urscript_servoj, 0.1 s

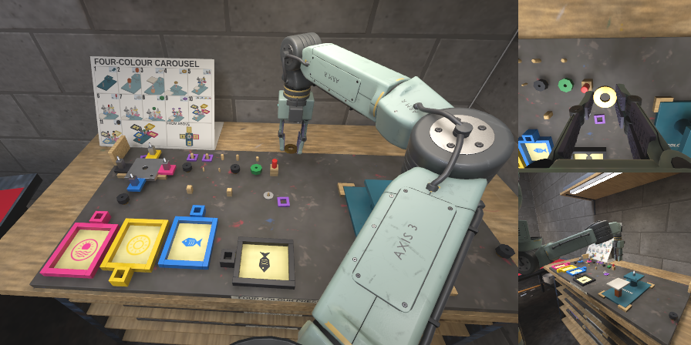R joints 44 109 -93 77 -71 91 33, 816 -47 130, 1 0 -100, 0 -100 0, 35. Torso joints 618. Base. Camera 239 5 553, 73 5 -68, 7 -100 0
servoj([0.7748, 1.9102, -1.6207, 1.3491, -1.2326, 1.5924, 0.5719])
rq_move(180)
set_torso([0.618])
set_base([0.000, 0.000, 0.0000])

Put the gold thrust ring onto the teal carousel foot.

servoj([0.9064, 1.9280, -1.5891, 1.4258, -1.2150, 1.6041, 0.5231])
rq_move(254)
